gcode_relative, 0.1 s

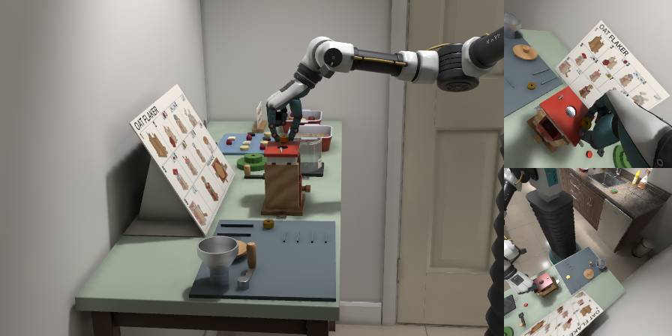R 475 -541 170, 0 0 -100, 100 4 0, 8, tips 14 31 124, 15 64 125, 7 43 69, -10 40 61, -21 40 56. Base. Camera 728 986 609, -11 -94 -32, -99 12 -4

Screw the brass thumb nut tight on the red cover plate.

G91 G1 X0.0 Y0.4 Z0.1 A0.0 B-0.1 C-8.3 S0.0
M100 (middle) 0.0 0.1 -1.1
M100 (ring) 0.1 0.2 -1.9
M100 (little) -0.5 -0.2 -1.6
